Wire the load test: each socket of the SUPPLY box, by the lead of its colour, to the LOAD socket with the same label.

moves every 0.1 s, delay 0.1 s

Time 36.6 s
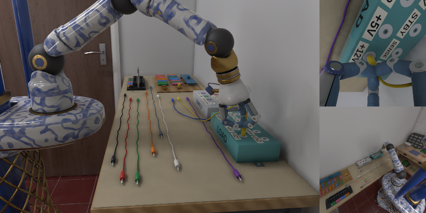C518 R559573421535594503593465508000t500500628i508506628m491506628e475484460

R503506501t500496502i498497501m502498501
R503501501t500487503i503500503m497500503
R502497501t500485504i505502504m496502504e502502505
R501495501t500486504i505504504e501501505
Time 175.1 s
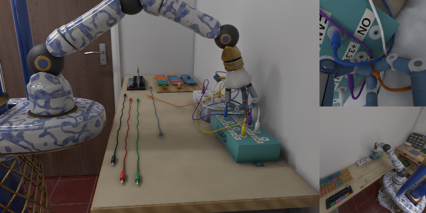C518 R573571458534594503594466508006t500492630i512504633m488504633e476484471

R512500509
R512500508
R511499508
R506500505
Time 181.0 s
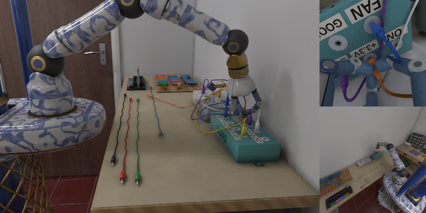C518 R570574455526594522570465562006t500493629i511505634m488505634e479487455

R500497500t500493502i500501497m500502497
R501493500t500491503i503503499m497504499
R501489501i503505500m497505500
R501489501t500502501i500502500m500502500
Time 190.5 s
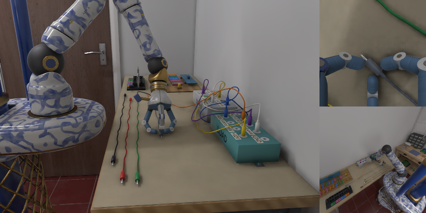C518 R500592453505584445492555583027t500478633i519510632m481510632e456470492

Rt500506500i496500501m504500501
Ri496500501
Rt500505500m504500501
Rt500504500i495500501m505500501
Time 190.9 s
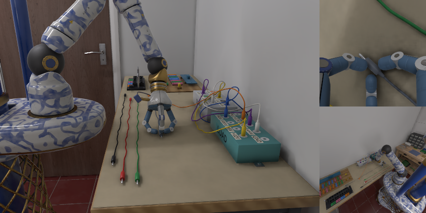C518 R500592454505584446492554584020t500483633i517507632m483507632e456470492

Rt500504500i495500501
Rt500501500i495500501m505500501
Rt500499500i495499500m505500500
Rt500498500i494499500m505499500
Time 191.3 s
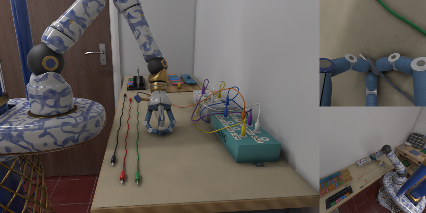C518 R500592454505584446492554584013t500485632i514505633m486505633e456470492

Ri499502500m506499500
Rt500501500i498502499m502502499
Rt500503499i495500497m505501497
Rt500505498i493499496m506500496
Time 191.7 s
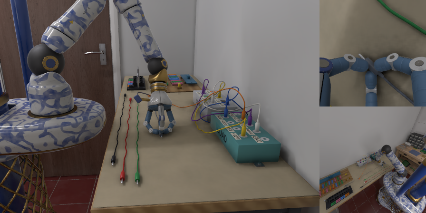C518 R500592454505584446492554584011t500484632i512504632m488504632e456470492

Rt500503498i494499497m505500497
Rt500503499m506499497
Ri493499496m506499496
Ri492498496m507499496
hold
R500502499
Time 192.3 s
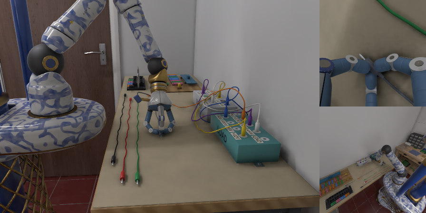C518 R500592454505584446492555583009t500487630i512504632m488504632e456470492

R500499499
R500495499i492499495m508499495
R500490499i491498494m509498494
R500485499501502499500m509498495
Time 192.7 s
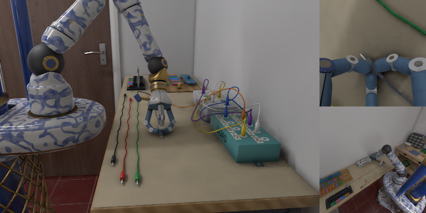C518 R500591453505584445492555583009t500488630i512504632m488504632e456469492

R500479497505506496500m508499495
R500473495509511493500
R500469492512517489500i491499494
R500470491515521487500
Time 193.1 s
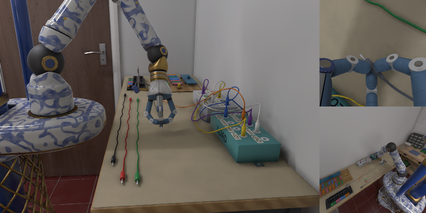C518 R501581452505588453506547588009t500488630i512504632m488505632e450462485

R500474490517522486500
R501479490517522486500m509498495
R502483490516522486500
R505485491516522486500
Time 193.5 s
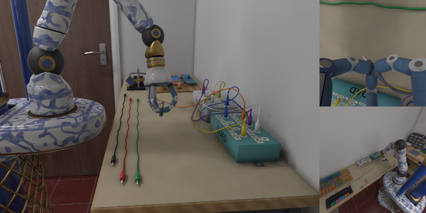C518 R501571449513596473543519588008t500488631i511505632m488505632e438453471

R512485492516521486500
R522485493517521485500t500500501
R534486495517522485500m509499495
R543486496516521486500
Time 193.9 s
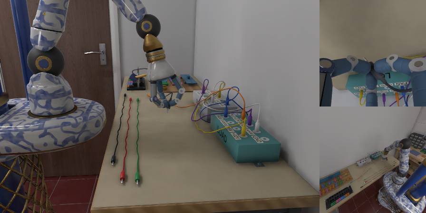C518 R509564446527596491570486570008t500488631i511505632m488505632e431451464

R551488499514519488500
R556490500513516489500
R558492502512515489500i491499495m509499494
R558495502511514489500
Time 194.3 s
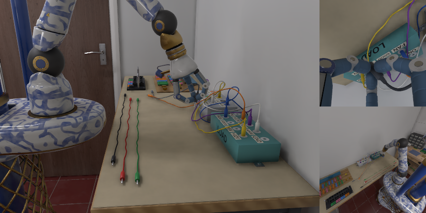C518 R531559446542591501582462543008t500488631i511505632m488505632e440453461

R558501503511514489500
R552509503511514490500
R539519503510513491500
R523525502507510492500t500503498i492497495m509497495
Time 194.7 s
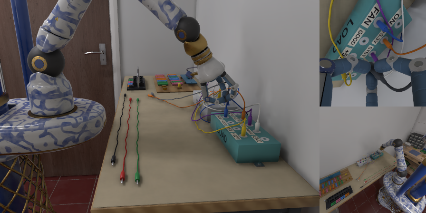C518 R555560447555583505582445518008t500488631i511505632m488505632e454461459

R510525501505506494500
R502519502503503497500
R499509502
R499503502
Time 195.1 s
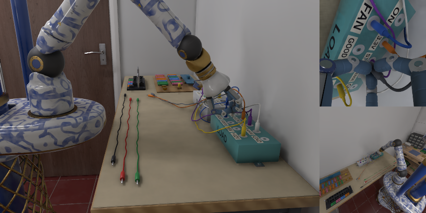C518 R559569447561579505579439507007t500489630i511504632m489504632e460466451

hold
Ri491497495
hold
R500500500
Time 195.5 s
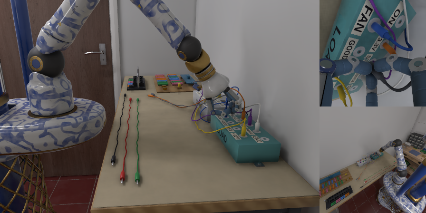C518 R559570448561579505579439507007t500490630i511504632m489504633e460466450

hold
R498501501
R494503504
R492504504
R495503502
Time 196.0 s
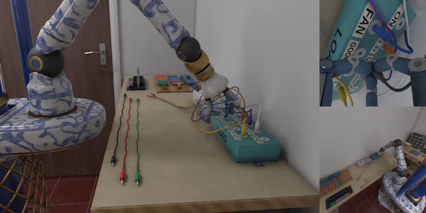C518 R558570448561579505579439507007t500489630i511504632m488504633e460466450

R498501501
hold
hold
R503502497
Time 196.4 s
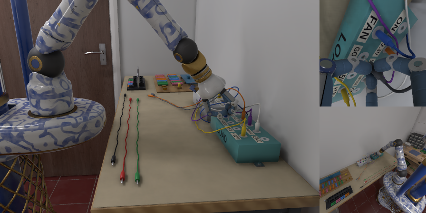C518 R557571449561579505579439507007t500489630i511504632m488504633e459466449

R506504495
R505504496
hold
hold
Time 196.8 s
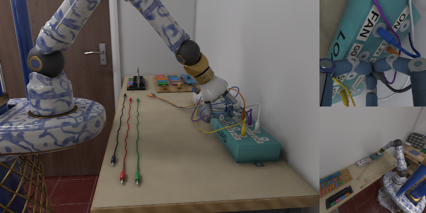C518 R558573448560579505579439507007t500489630i511504632m488504633e461467448

hold
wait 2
R500500501
R500502501
R500503500
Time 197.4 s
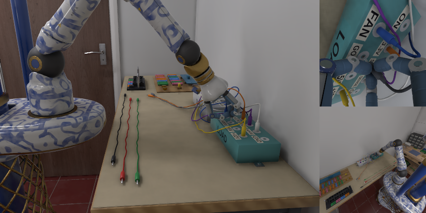C518 R558573448561579505579439507007t500489630i511504632m488504633e461467448

R500504499
hold
hold
hold
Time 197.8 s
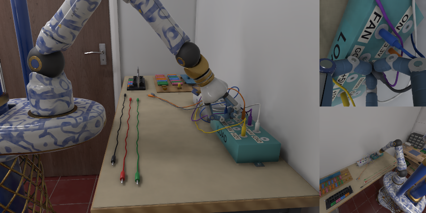C518 R558574448561579505579439507007t500490630i511504632m488504633e461468447

R499501500500500505500e506500527
R499500500499500511500e511503548
R501498501499500513500
R500498499499501514500
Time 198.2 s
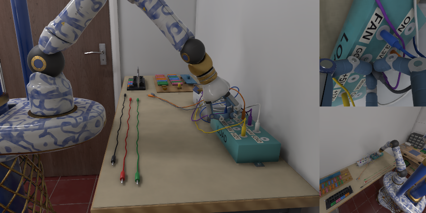C518 R558574448552585505585447508007t500490630i512503632m488504633e464469457

R499499498498501514500t500502500
R499499499498500513500
R499500499499500508500
R499500499i490498494m510497494
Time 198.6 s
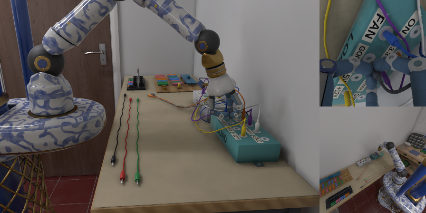C518 R557574447535593503593464508006t500491630i512503633m488504633e468473467

hold
Ri489497494
Rt500502499m511496494
R500500500t500506496i484494489m516493489
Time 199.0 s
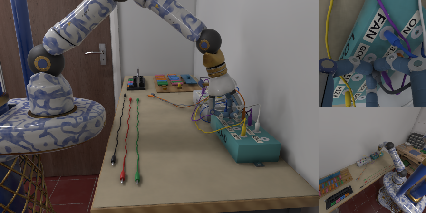C518 R557574447535594503593465508006t500491630i512503633m489504633e469474468

R501500500t500508494i480492485m519492485
R501501500t500509494
R500503500i480492484m519491484
R500504500
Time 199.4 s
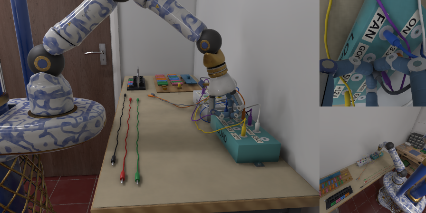C518 R558574447535594503593465508006t500491630i512504634m489504633e469474468

R500506500
R500507500i480491484m520491484
R499507500500500501500
R500506500
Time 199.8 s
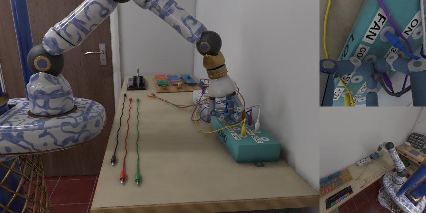C518 R558575447535594503593465508005t500492629i512505634m489505634e470475468

R500504500
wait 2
R500503500t500506497i481491485m519491485
R500501500t500501499i488495490m512495490
R500497500t500495503i498501497m502500497
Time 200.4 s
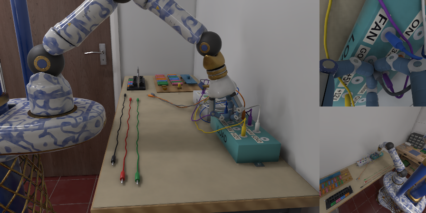C518 R557576447535594503593465508005t500492629i512505634m489505634e470475467

R500492500t500491504i503504499m497503499
R501486500t500491504i503505499m497505499
R501484500t500502502i499502500m501502500
R501489500t500505500i499501500m500501500
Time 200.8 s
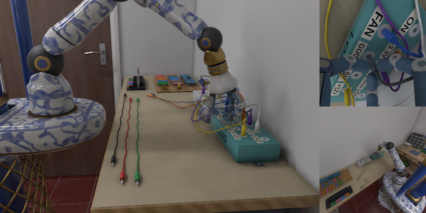C518 R558572447534594503594466508015t500484633i514508633m486508632e469474468

R501494500t500506499i500501500
Rt500505500i501500500
R500499500t500505500i501500500
Rt500505500
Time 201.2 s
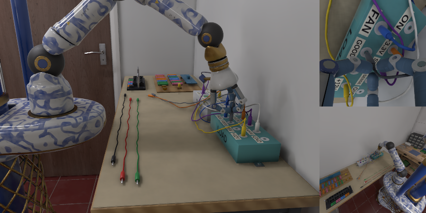C518 R558569447534594503594466508010t500492633i513508633m487508632e468473468

Rt500505500
Rt500505500
Rt500501499i499500499m501499499
R501503500t500504497i494497497m506496497
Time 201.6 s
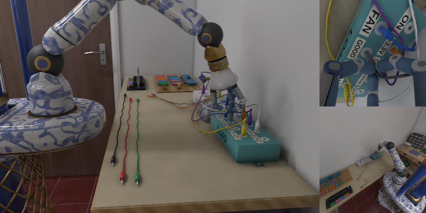C518 R558569447534594503594466508007t500496634i514507633m487508632e468473468

R501507500t500507494i490494494m510494494
R501509500t500509493i489494492m511494492
R500509500t500507495i491495494m509494494
R501512500t500506497m508494495
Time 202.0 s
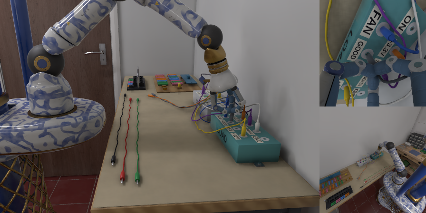C518 R558571447535594503593465508000t500499629i509505629m492506629e469474468

R501514500
R501517501
R502518502
R502518501
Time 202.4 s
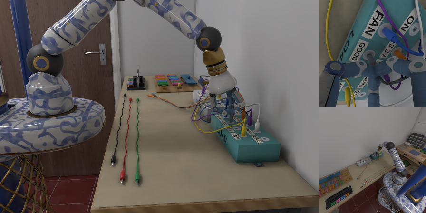C518 R557573447535594503593465508000t500500629i509506629m492507629e469474467

R503513501
R503509501t500500501i495496498m505495499
R503505501t500491503i500499501m499498502
R503500501t500485504i504502503m495501504
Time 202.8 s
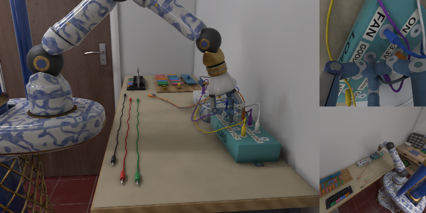C518 R557573447535594503593465508000t500499629i509505629m492506629e469474467

R502496501t500485504i504503503e500500505
R501494501t500487504i504503503
R500494500i502502501
Rt500499500
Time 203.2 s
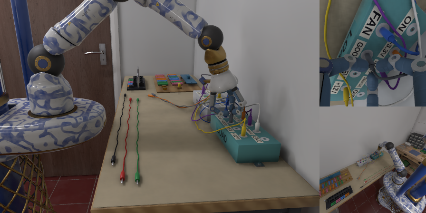C518 R558571448534594503594466508015t500483633i513507633m487507632e469474469

R500499500t500502500
hold
Rt500502500
R498498500t500498499i503502500m497502500
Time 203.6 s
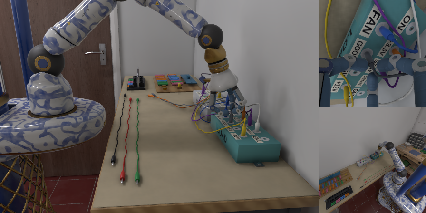C518 R558571447534594503594466508015t500484633i513508633m487507632e469474469

R492490500500499501500t500494500i507504500m494504500
R484480501499497501500t500494500i508505500
R473473511499494503500
R466470524499492504500i501501500
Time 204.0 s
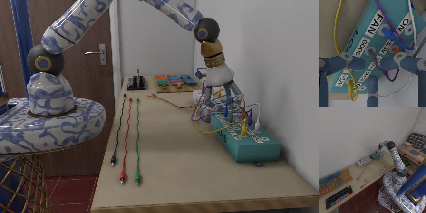C518 R553565448533594503594467512028t500479633i520512632m482511632e465470469

R466474537498492505500i499499500
R469481546498492505500i498499500
R473487551498492505500
R475491554498492505500
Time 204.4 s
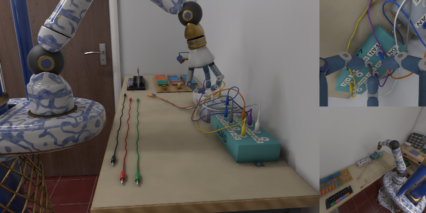C518 R539555464527596504593472524029t500478633i520512632m481511632e451460474

R477494556498492504500
R478497557499493504500
R478499556499493504500
R478501556499493504500e489500518
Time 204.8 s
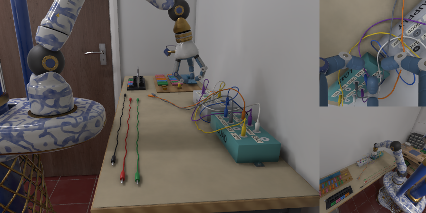C518 R528553488521598504591478535028t500478633i519511632m481511632e442457480

R478503556499493504500e492502520
R478505556499493504500
R479507555499493504500
R479509554499493504500
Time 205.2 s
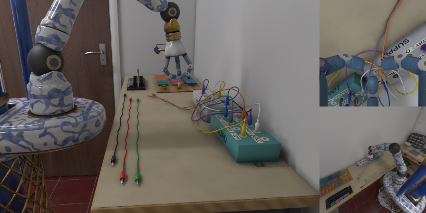C518 R518554512516599504588484545028t500478633i519511632m481511632e438457488

R479512555499493503500
R479513554499493503500
R479515554499493503500
R479517553499493503500
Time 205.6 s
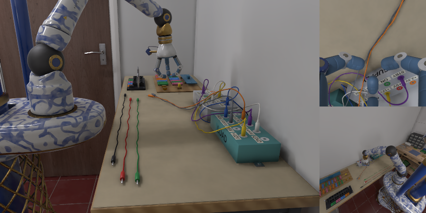C518 R508560536510599503584490554028t500478633i519511632m481511632e438461497

R480519552499493503500e501520529
R480521552500493504500e502523530
R480524551500493504500
R482526548499493503500
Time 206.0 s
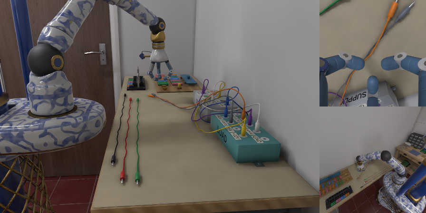C518 R499568559505600501578495562028t500478633i519511632m481511632e438470510

R485529538499494502500
R490529526500495502500
R495525513501496502500
R499520504
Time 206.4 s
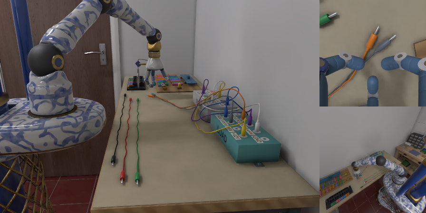C518 R493580573501600500573499569028t500478633i519511632m481511632e440481521

R500511500
R500504499500500500500
hold
hold
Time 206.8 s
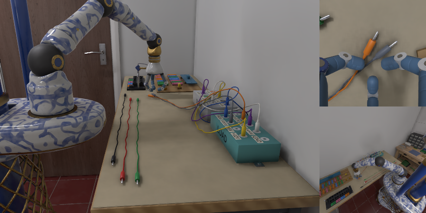C518 R492585574500600500572500570028t500478633i519511632m481511632e442484522

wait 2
R496502500497501497500
R492505501494502495500
R490507502493502494500
R491508501494502494500
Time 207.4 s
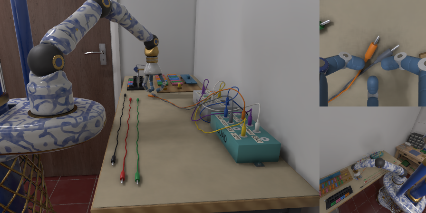C518 R490586574505600494573500568028t500478633i519511632m481511632e439485524

R493509500495502495500
R495509500496501497500
R497508500
R499507500
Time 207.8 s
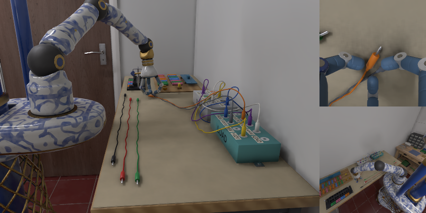C518 R488590574511599488574500567028t500478633i519511632m481511632e434488528

R499503499
R498501497
R497499495
R497499494
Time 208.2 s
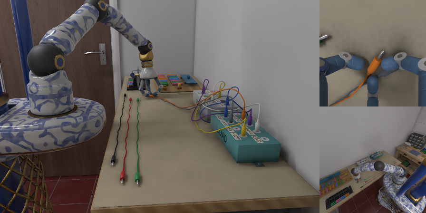C518 R487592573511599488574500567028t500478633i519511632m481511632e434488529

R497500494
R497500494
R496500494
R497499494
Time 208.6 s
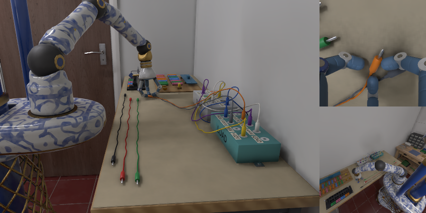C518 R486592570511599488574500567028t500478633i519511632m481511632e433486528

R498499496
hold
R500500499
hold
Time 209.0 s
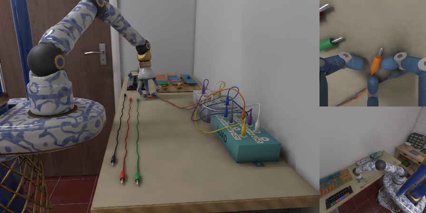C518 R485591569511599488574500567028t500478633i519511632m481511632e432485527

R500500500
hold
R500500501501498501500
R500500501503495503500
R500500503505492505500
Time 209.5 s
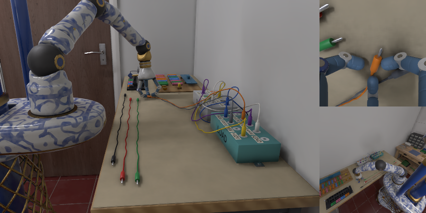C518 R485592569511599488574500568028t500478633i519511632m481511632e433485527

R500500504507489507500
R500502504507489507500
R500503503505492505500
R500503502503496503500
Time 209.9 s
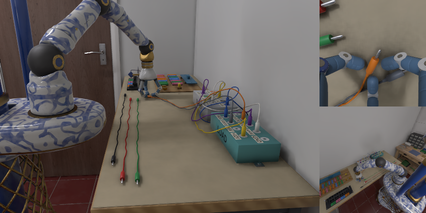C518 R485592571503600498563500577028t500478633i519511632m481511632e439483523

R500503500
R500502499
hold
Rt500501500i499499500m501499500
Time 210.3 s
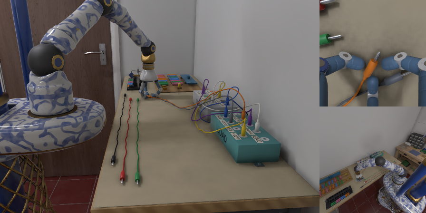C518 R485593571500600500560500580028t500478633i519511632m481511632e441483522

Rt500505500i496497500m504497500
hold
Rt500504500i496498500m504498500
Rt500504500i496498500m504498500
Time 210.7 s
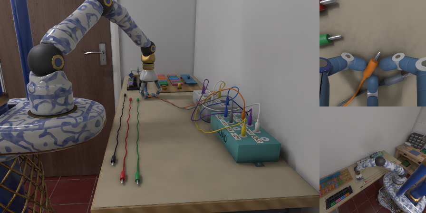C518 R485593571500600500560500580021t500482633i516509633m483509633e441483522

Ri496498500m505498500
Rt500498500i496497500m500500499
Rt500502498i498498498m503498498
Rt500505497i496497496m506496496
